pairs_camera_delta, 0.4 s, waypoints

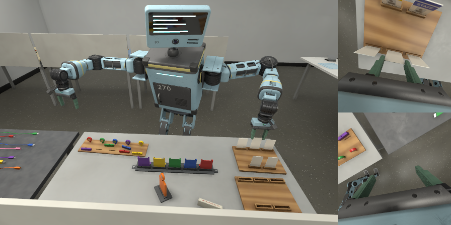R -654 -48 1187, -1 84 55, -95 -19 27, 110. L 522 146 1063, -1 86 52, -100 -5 6, 53. Base. Camera 816, 1 -83 -55

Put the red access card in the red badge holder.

R: position x=+0 y=+0 z=+0 | L: position x=-47 y=-8 z=-56 rotation rx=+0.4 ry=-0.6 rz=-0.1 grip=-4 | base forward=+0 left=+0 turn_left=+0.0
